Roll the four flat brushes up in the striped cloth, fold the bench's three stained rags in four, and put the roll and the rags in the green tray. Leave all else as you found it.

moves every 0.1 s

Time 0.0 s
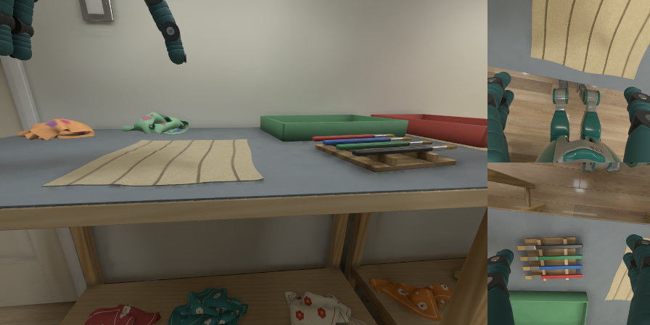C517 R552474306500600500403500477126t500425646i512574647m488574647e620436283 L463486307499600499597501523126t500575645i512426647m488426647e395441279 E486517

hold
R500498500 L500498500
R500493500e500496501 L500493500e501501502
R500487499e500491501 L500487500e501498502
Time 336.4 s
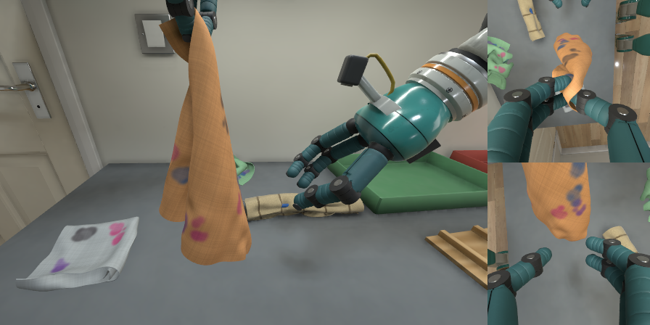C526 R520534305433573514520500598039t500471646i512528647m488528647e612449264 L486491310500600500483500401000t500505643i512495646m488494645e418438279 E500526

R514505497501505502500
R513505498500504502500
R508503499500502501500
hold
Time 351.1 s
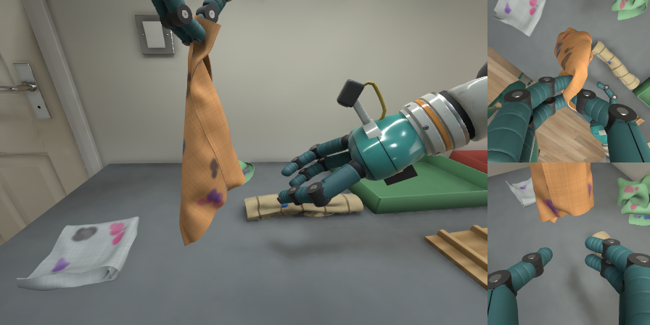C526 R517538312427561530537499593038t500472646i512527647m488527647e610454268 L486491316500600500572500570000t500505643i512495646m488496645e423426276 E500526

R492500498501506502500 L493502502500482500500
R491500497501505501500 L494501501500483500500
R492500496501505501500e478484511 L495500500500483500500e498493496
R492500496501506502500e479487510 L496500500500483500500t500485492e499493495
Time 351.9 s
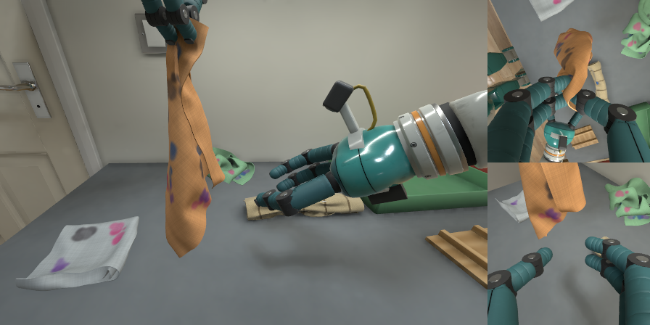C526 R510538309431557544553499585038t500472646i512527647m488527647e594444275 L482491315500600500528500596000t500505643i512495646m488496645e421422273 E500526

R492499496501506502500e486499507 L497500498500484499500i500515493
R492500495501506501500 L497501498499484499500
R492500495501505501500 L497500498499484500500
R491499495501505502500 L497499499500484500500
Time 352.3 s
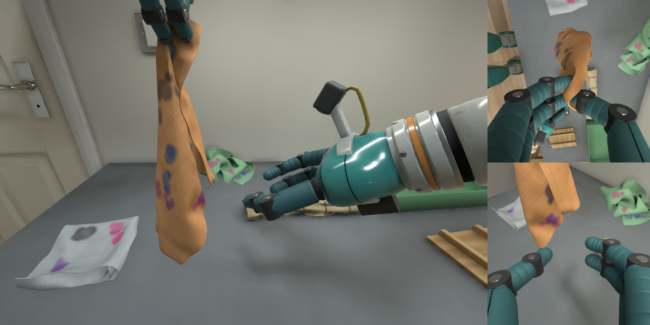C526 R507537307433554551560499580038t500472646i512527647m488527647e588443278 L481491314500600500504500600000t500505643i512495646m488496645e421421271 E500526

R492500495501506502500 L497501498500484500500
R492500495501506502500 L496501498500484500500
R492500495501506502500 L496500499500484500500
R492500495501506502500 L497500499500484500500
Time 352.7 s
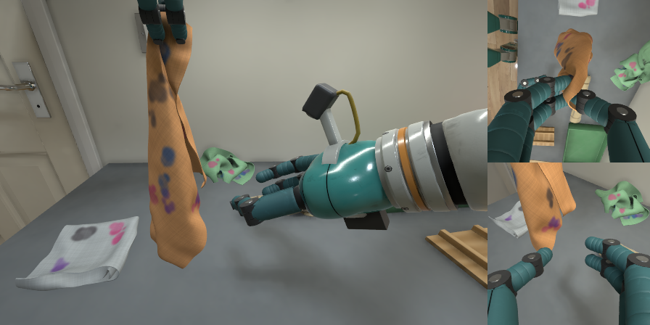C526 R503537305437551558567499574038t500472646i512527647m488527647e583445281 L479491314500600500479500598000t500505643i512495646m488496645e420419270 E500526

R492500496501505501500 L498500498500485500500
R495500498 L498500499499490500500
R498500499500501500500 L499500500
hold
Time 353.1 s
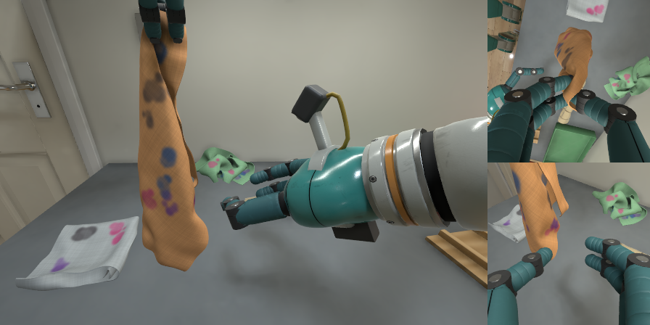C526 R501536304439550561571500571038t500472646i512527647m488527647e579447282 L478491313500600500465500594000t500505643i512495646m488496645e420418269 E500526

hold
hold
hold
R500500499
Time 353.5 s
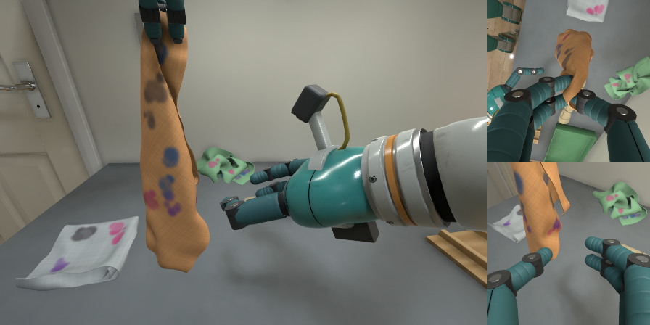C526 R501536304439550561571500571038t500472646i512527647m488527647e579447282 L478491313500600500465500594000t500505643i512495646m488496645e420418269 E500526

R499500497
R499499496
R499499497
R499499498
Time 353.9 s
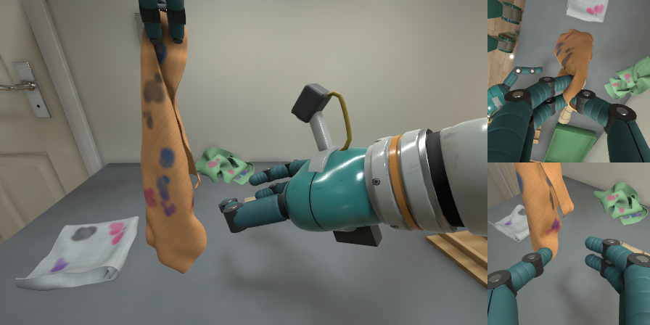C526 R500536303439550561571500571038t500472646i512527647m488527647e579447283 L478491313500600500465500594000t500505643i512495646m488496645e420418269 E500526

hold
R500500500
hold
hold
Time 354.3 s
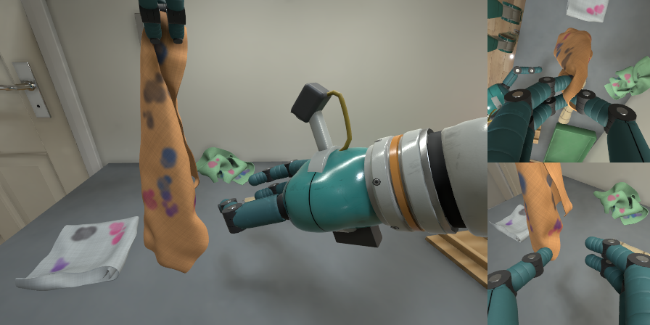C526 R500536302439550561571500571038t500472646i512527647m488527647e579447283 L478491313500600500465500594000t500505643i512495646m488496645e420418269 E500526

R494502507
R487503513
R484504515e484501504
R485504515e478497503
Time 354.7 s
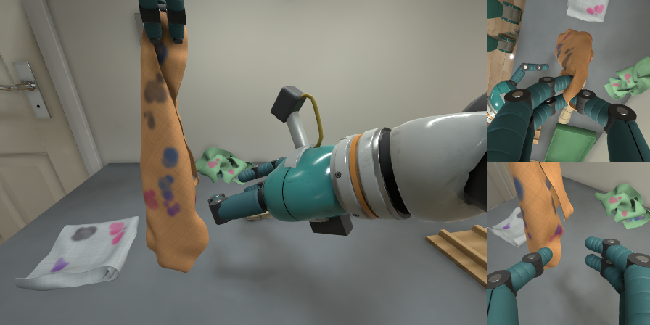C526 R496537307439550561571500571038t500472646i512527647m488527647e574447284 L478491313500600500465500594000t500505643i512495646m488496645e420418269 E500526

R485504515e472493502
R485504515e468491501
R485504515e467492501
R486503515e469493500
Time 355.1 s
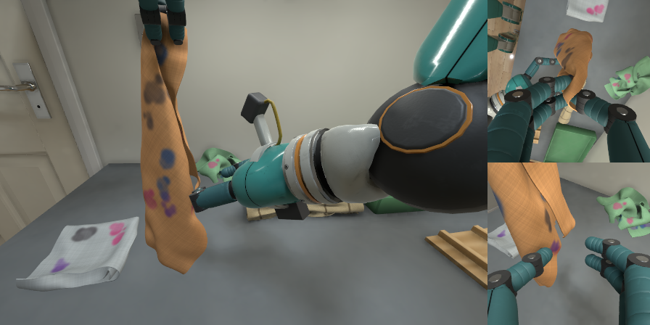C526 R489539313439550561571500571038t500472646i512527647m488527647e561444284 L478491313500600500465500594000t500505643i512495646m488496645e420419269 E500526

R490502513e479496499
R494500510e490498499 L500499500501500500500
R496500508e495500500
R496501508e496502500
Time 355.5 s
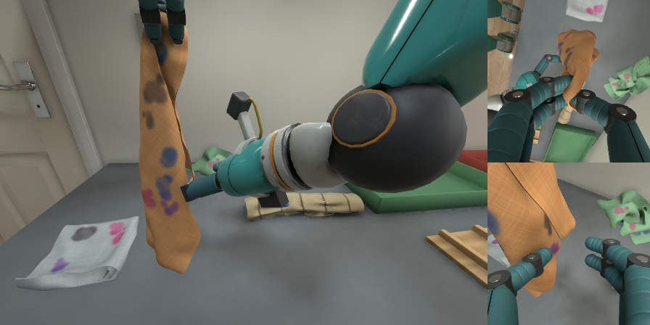C526 R486539318439550561571500571038t500472646i512527647m488527647e555443284 L478491313500600500465500594000t500505643i512495646m488496645e419418269 E500526

R495500509e497501500 L500499500
R495500508e497501500
R496502508e498503501
R497500510e498502500
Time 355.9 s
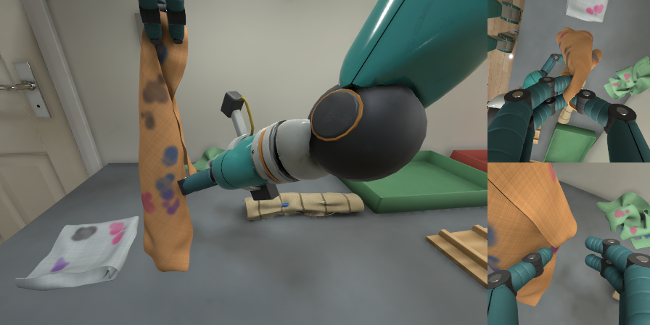C526 R484540322439550561571500571038t500472646i512527647m488527647e554444284 L478491313500600500465500594000t500505643i512495646m488496645e419418269 E500526

R497500510
R497500509
R497500506
R499500502
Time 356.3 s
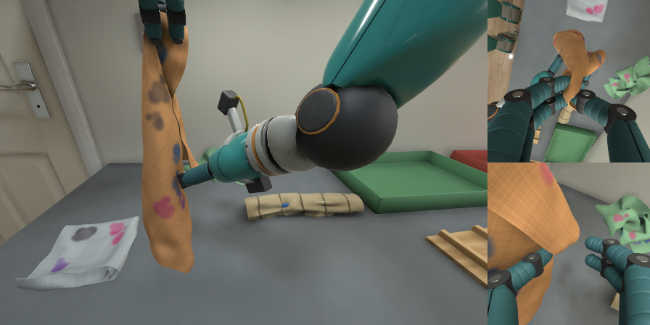C526 R482540326439550561571500571038t500472646i512527647m488527647e554444284 L478491313500600500465500594000t500505643i512495646m488496645e419418269 E500526

hold
hold
hold
hold
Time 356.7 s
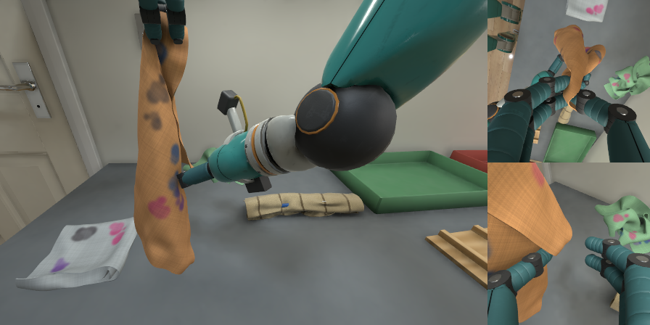C526 R482540326439550561571500571038t500472646i512527647m488527647e554444284 L478491313500600500465500594000t500505643i512495646m488496645e419418269 E500526

hold
hold
hold
hold
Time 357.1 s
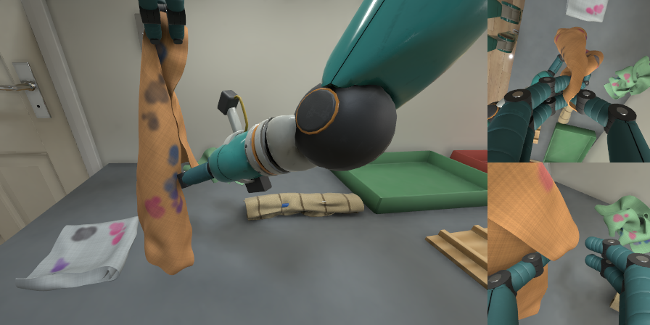C526 R482540326439550561571500571038t500472646i512527647m488527647e554444284 L478491313500600500465500594000t500505643i512495646m488496645e419418269 E500526

hold
hold
hold
hold
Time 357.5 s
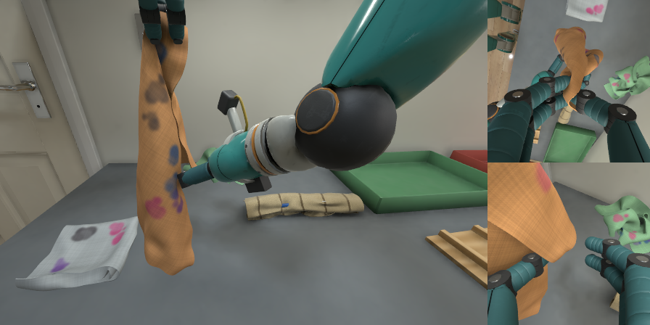C526 R482540326439550561571500571038t500472646i512527647m488527647e554444284 L478491313500600500465500594000t500505643i512495646m488496645e419418269 E500526

hold
hold
hold
hold
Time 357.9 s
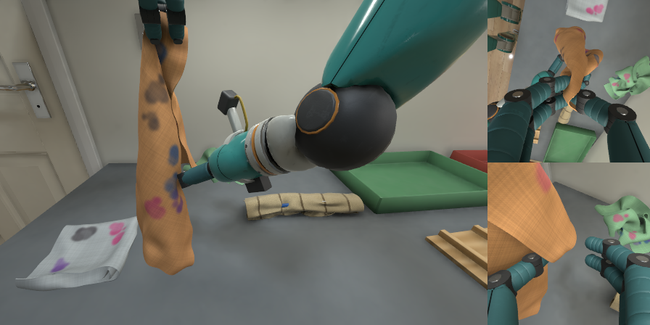C526 R482540326439550561571500571038t500472646i512527647m488527647e554444284 L478491313500600500465500594000t500505643i512495646m488496645e419418269 E500526

hold
hold
hold
hold
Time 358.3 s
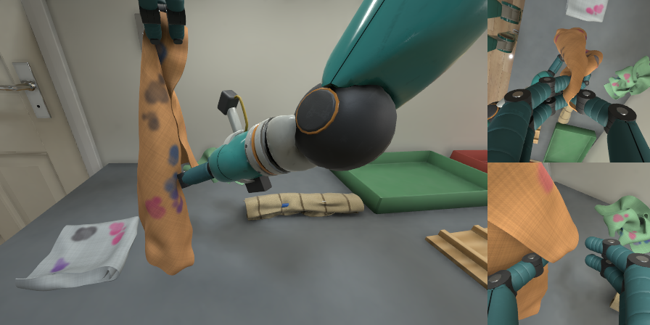C526 R482540326439550561571500571038t500472646i512527647m488527647e554444284 L478491313500600500465500594000t500505643i512495646m488496645e419418269 E500526

hold
hold
hold
hold
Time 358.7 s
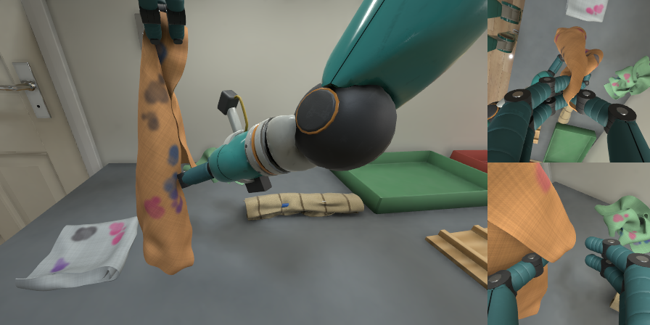C526 R482540326439550561571500571038t500472646i512527647m488527647e554444284 L478491313500600500465500594000t500505643i512495646m488496645e419418269 E500526

hold
hold
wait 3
R499498502500497500500
R498497504500494500500
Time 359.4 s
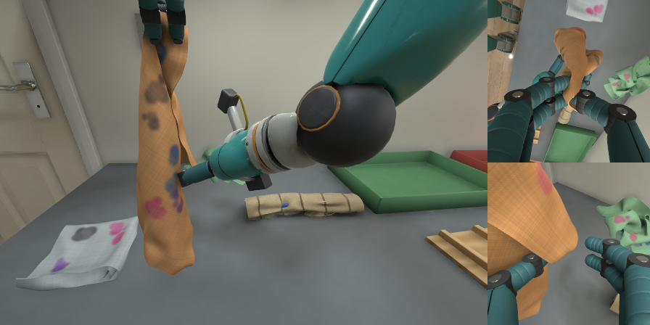C526 R482539326437550559569500573038t500472646i512527647m488527647e555444285 L478491313500600500465500594000t500505643i512495646m488496645e420418269 E500526

R498497505500492501500
R499497505500492501500
R499496506500492500500
R498496506500492500500
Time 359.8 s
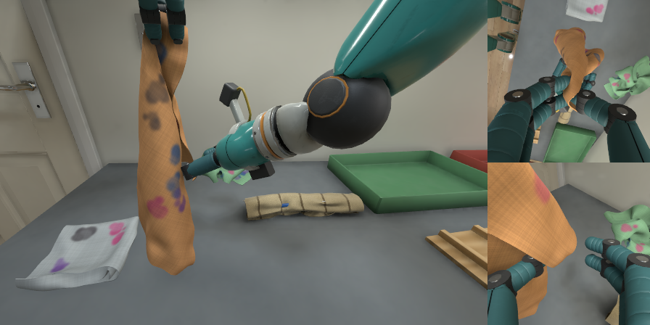C526 R481538329430550552559500580038t500472646i512527647m488527647e561446285 L478491313500600500465500594000t500505643i512495646m488496645e419418269 E500526

R498497505500493500500
R499497505500493500500
hold
hold
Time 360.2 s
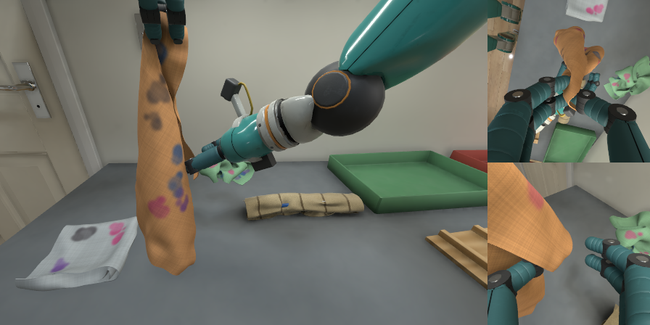C526 R481537330427550546553500585038t500472646i512527647m488527647e566448285 L478491313500600500465500594000t500505643i512495646m488496645e419418269 E500526

hold
hold
hold
hold
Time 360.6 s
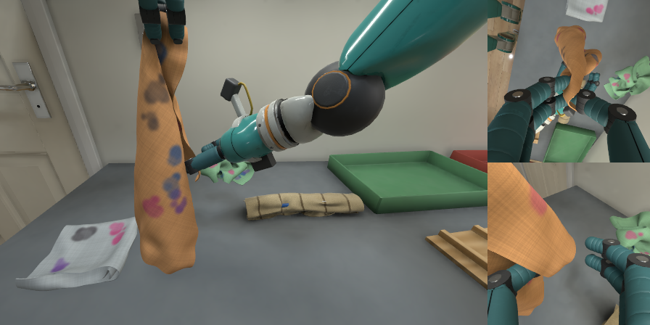C526 R481537330427550546553500585038t500472646i512527647m488527647e567448285 L478491313500600500465500594000t500505643i512495646m488496645e419418269 E500526

hold
hold
hold
hold
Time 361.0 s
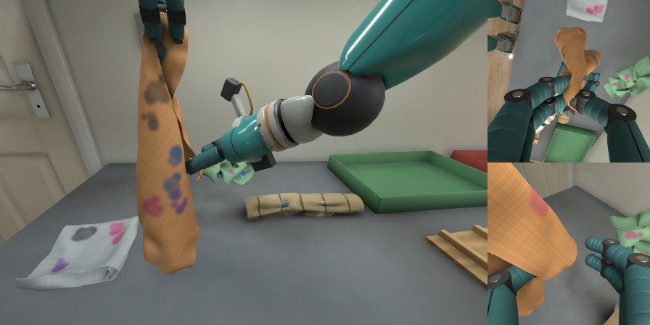C526 R481537330427550546553500585038t500472646i512527647m488527647e567448285 L478491313500600500465500594000t500505643i512495646m488496645e419418269 E500526

hold
hold
hold
hold
R500500499t500503499i500498499m500497499
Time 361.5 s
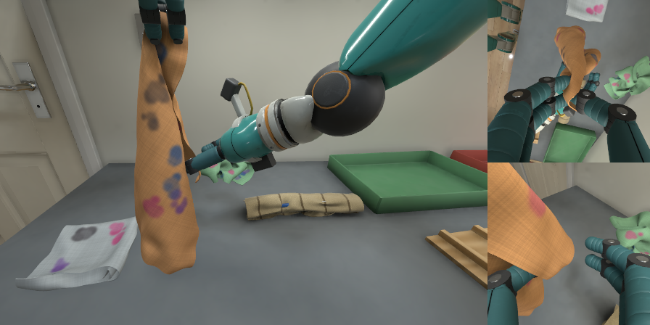C526 R481537330427550546553500585038t500472646i512527647m488527647e567448285 L478491313500600500465500594000t500505643i512495646m488496645e419418269 E500526

R499500498500501500500t500508498i500494499m500494499
R499500498t500502500i500499500m500498500
R499500498500501500500t500506499i500495499m500495499
R499501498500502500500t500501501i500498500m500498500
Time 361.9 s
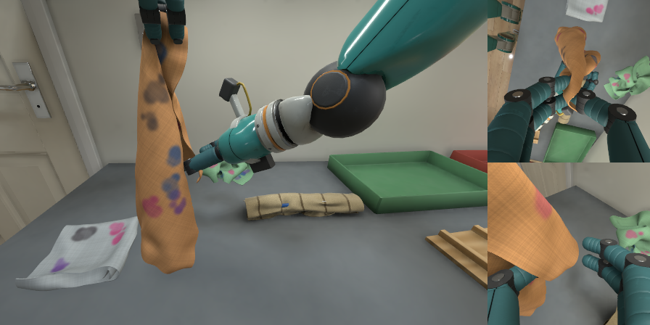C526 R480537329427550547555500584028t500478645i512523646m488523646e565448285 L478491313500600500465500594000t500505643i512495646m488496645e419418269 E500526

R499501497t500504500i500496500m500495500
R499500497500501499500t500503501i500497501
R499499498500501500500t500504501i500496501m500496501
R498500498500501500500t500504500i500496500m500496500
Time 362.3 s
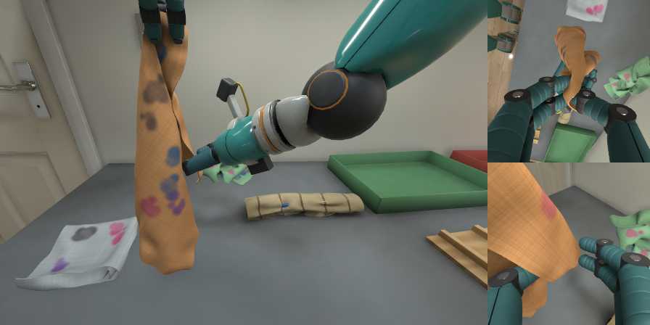C526 R480537328428550549556500583020t500481646i512519647m488519647e563446285 L478491313500600500465500594000t500505643i512495646m488496645e420418269 E500526

R499501497500502500500t500505500i500495500m500495500
R499500498t500506500i500495500m500494500
R499500498500501500500i500495500m500495500
R499500497500501500500t500505500i500495500m500495500
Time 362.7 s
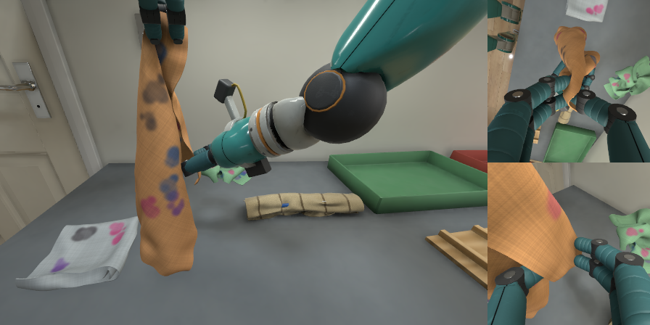C526 R479537327429550550558500582009t500487646i512514647m488513647e561446285 L478491313500600500465500594000t500505643i512495646m488496645e419418269 E500526

R499500497500502500500t500505500i500495500m500495500
Rt500505500i500495500m500495500
Rt500505500i500495500m500495500
Rt500505500i500494500m500494500
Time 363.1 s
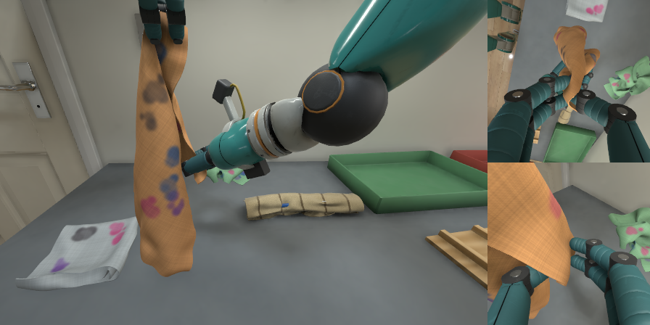C526 R479537327430550551559500581000t500493646i512508647m488507647e560445285 L478491313500600500465500594000t500505643i512495646m488496645e419418269 E500526

Rt500505500i500494500m500494500
Rt500506500i500494500m500494500
Ri500493499m500494499
Rt500511495i500491496m500491496
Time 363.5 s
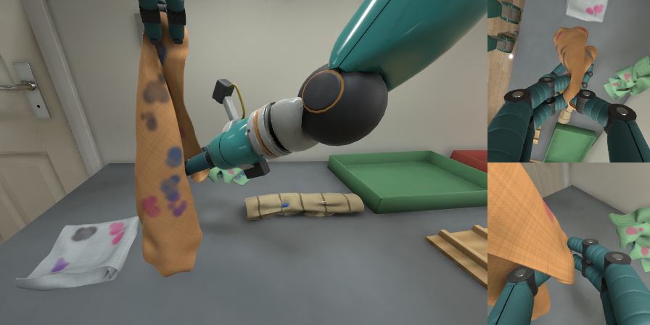C526 R479537327430550551559500581000t500493648i512506649m488506649e560445285 L478491313500600500465500594000t500505643i512495646m488496645e419418269 E500526

Rt500520489i500484492m500484492
Rt500526484i500479489m500478489
hold
Rm500480490
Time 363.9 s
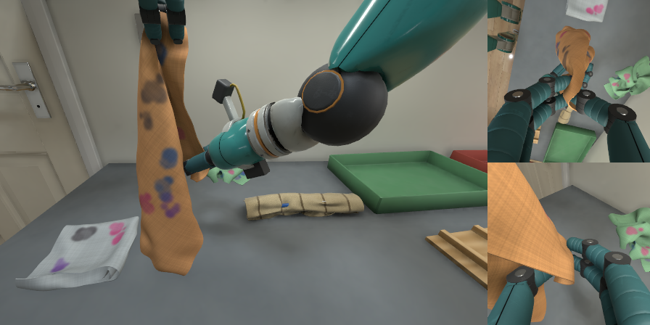C526 R479537327430550551559500581000t500495647i512506648m488503648e560445285 L478491313500600500465500594000t500505643i512495646m488496645e419418269 E500526

hold
hold
hold
hold
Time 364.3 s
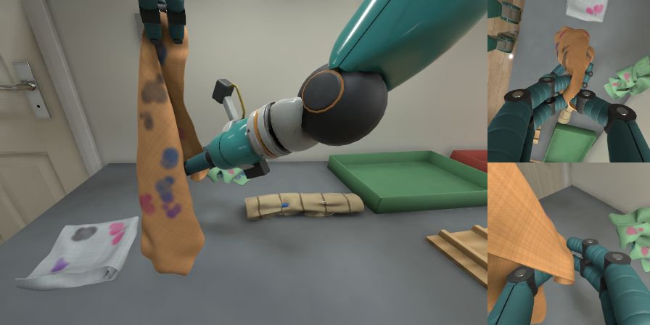C526 R479537327430550551559500581000t500495647i512506648m488503648e560445285 L478491313500600500465500594000t500505643i512495646m488496645e419418269 E500526

hold
hold
hold
hold
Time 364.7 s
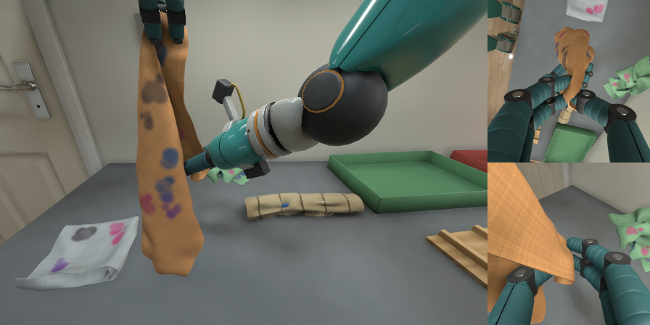C526 R479537327430550551559500581000t500495647i512506648m488503648e560445285 L478491313500600500465500594000t500505643i512495646m488496645e419418269 E500526

hold
hold
hold
R504497503501495497500 L505501498500505500500
R509493505502490494500 L509501495500511500500
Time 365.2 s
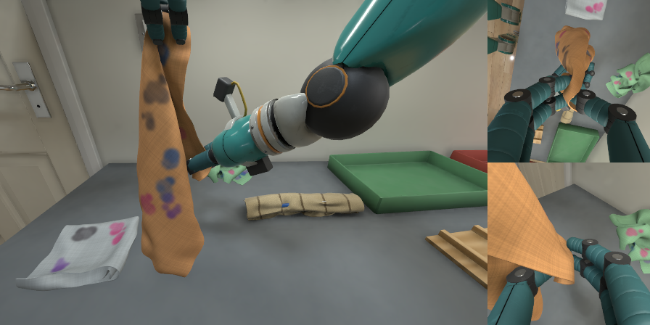C526 R480536327429552548555497584000t500495647i512506648m488503648e561445285 L480491313500600500470500595000t500505643i512495646m488496645e420418269 E500526

R511491506502489493500 L511501494500513500500
R511493506502489492500 L511501494500512500500
R510493506502488492500 L511501495500512500500
R510493505502488493500 L511501495500512500500e508498501
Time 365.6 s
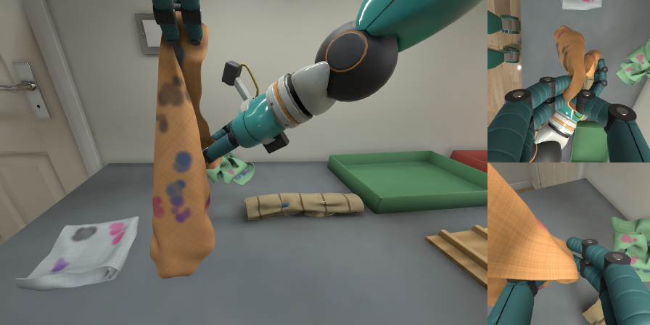C526 R485533330428559538539489592000t500495647i512506648m488503648e570443283 L484491310500600500489500599000t500505643i512496646m488496645e422419270 E500526

R510493506503489493500 L511502495500512500500t500484492
R510492506503489493500 L511501494500513500500
R510491506503489492500 L510501494500513500500m500513493
R511493506503489492500 L511501494500513500500t500484491m500514493
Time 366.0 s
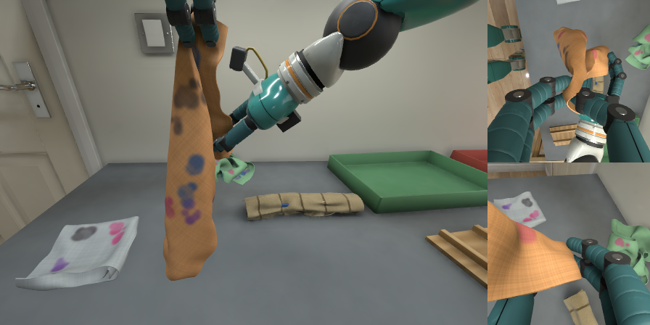C526 R490529332430566529522481596000t500495647i512506648m488503648e583450282 L489492308500600500508500600000t500504643i512496646m488495646e425419271 E500526

R511493506502489493500 L511501495500512500500
R511493505502489493500 L511501495500512500500
R510492505503488493500 L511501495500513500500
R509492504502488493500 L510501494500513500500
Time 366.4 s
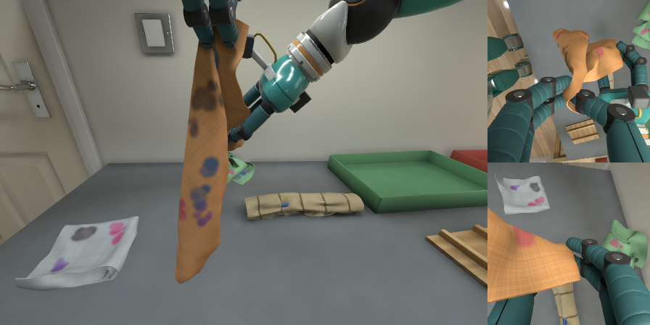C526 R495526334433572519502476597000t500495647i512505648m488503648e590458281 L494492305500600500527500596000t500504643i512496646m488495646e428420273 E500526

R510493504502489493500t500524486 L510501494500512500500
R510492505503489492500 L511501495500512500500
R510491505503489492500 L511501495500513500500
R509490503502489492500 L511501494500513500500m500515493
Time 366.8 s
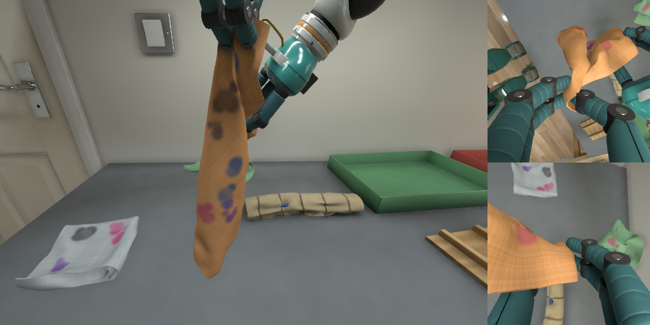C526 R500523336440579511483474595000t500495647i512505648m488503648e589458281 L499493303500600500545500589000t500504643i512497646m488494646e431421274 E500526

R509491503502489492500 L511501494500512500500
R510491503503489493500 L510502495500512500500
R511491503503489493500 L511502495500513500500
R510490503503489492500 L511501495500513500500
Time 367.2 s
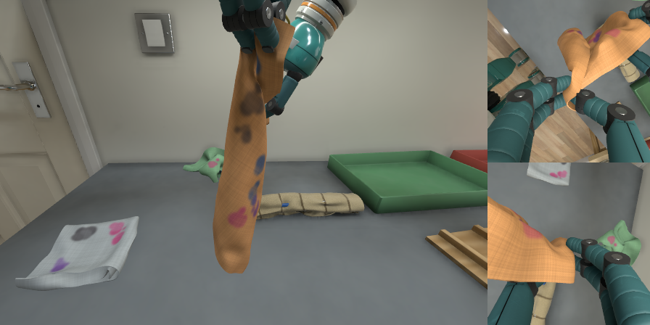C526 R504519337447585505465473589000t500495646i512505648m488503648e587456282 L503494301500600500561500579000t500504643i512497646m488494646e434422275 E500526

R509490503502489492500 L511500494500512500500i500513493
R510490502502489492500 L510501494500512499500
R510490501503489492500 L510501495500513499500
R510489501503489492500 L511501495500513500500
